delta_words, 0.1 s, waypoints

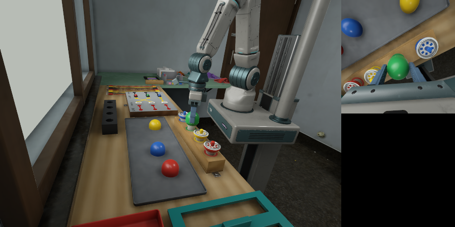R 119 301 701, 0 100 1, 16 -1 99, 57. Camera 408, 3 39 92, 100 -8 0

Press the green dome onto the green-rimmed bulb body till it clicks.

R down 9 cw 1 open 13
